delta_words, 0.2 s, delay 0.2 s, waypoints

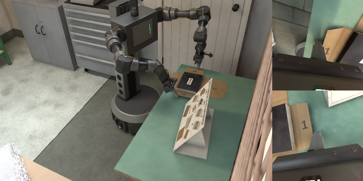R 211 1282 1437, 52 82 -23, -41 0 -91, 0. L 423 1285 1755, 0 100 0, -41 0 -91, 0. Base. Camera 2062, -4 65 76, 100 6 0

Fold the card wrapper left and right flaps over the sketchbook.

R right 2 away 4 L left 2 near 6 tipaway 0 B500500500
